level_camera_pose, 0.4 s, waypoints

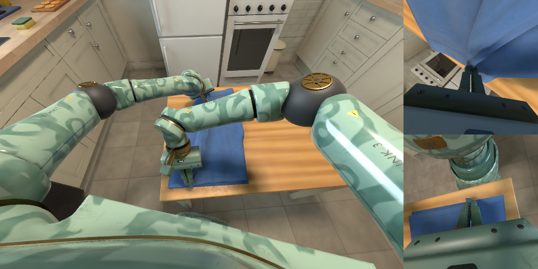R -44 461 108, 15 87 -46, -99 12 -8, 5. L 26 468 542, 32 73 61, -89 45 -7, 5. Base. Camera 498, 0 85 53, 100 0 0
R489615277515587454401512492005 L506617386532573561411545493005 B500500500

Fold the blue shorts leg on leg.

R488617277514588454401511492000 L505617386528574561409541492004
